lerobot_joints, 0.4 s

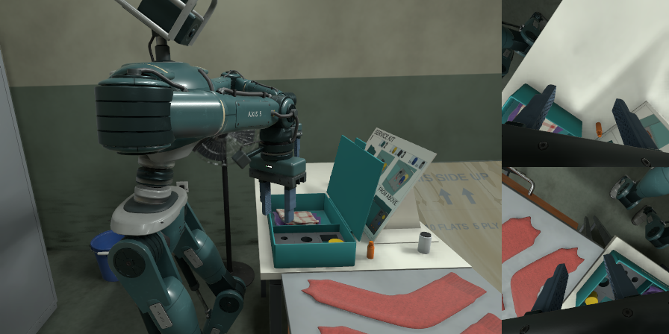R joints 104 72 -108 133 91 -83 9, 329 -263 1024, 1 2 -100, -79 62 0, 49. L joints 114 77 -124 121 90 -75 -15, 369 336 991, 3 -4 -100, 84 55 0, 76. Torso joints 463. Base. Camera 328 -896 1309, -8 96 -28, 100 7 -3
{"right_j1.pos": 104.5, "right_j2.pos": 71.8, "right_j3.pos": -107.5, "right_j4.pos": 133.1, "right_j5.pos": 90.6, "right_j6.pos": -82.9, "right_j7.pos": 8.8, "right_grip.pos": 44, "left_j1.pos": 113.7, "left_j2.pos": 77.0, "left_j3.pos": -124.2, "left_j4.pos": 120.8, "left_j5.pos": 89.5, "left_j6.pos": -74.9, "left_j7.pos": -14.8, "left_grip.pos": 69, "t1.pos": 463.4, "forward.pos": 0.0, "left.pos": 0.0, "turn_left.pos": 0.0}

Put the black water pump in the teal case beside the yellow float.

{"right_j1.pos": 104.5, "right_j2.pos": 71.8, "right_j3.pos": -107.5, "right_j4.pos": 132.9, "right_j5.pos": 90.6, "right_j6.pos": -82.9, "right_j7.pos": 8.6, "right_grip.pos": 44, "left_j1.pos": 113.7, "left_j2.pos": 76.9, "left_j3.pos": -124.2, "left_j4.pos": 120.8, "left_j5.pos": 89.5, "left_j6.pos": -74.9, "left_j7.pos": -14.7, "left_grip.pos": 69, "t1.pos": 463.4, "forward.pos": 25.2, "left.pos": 43.6, "turn_left.pos": -8.2}
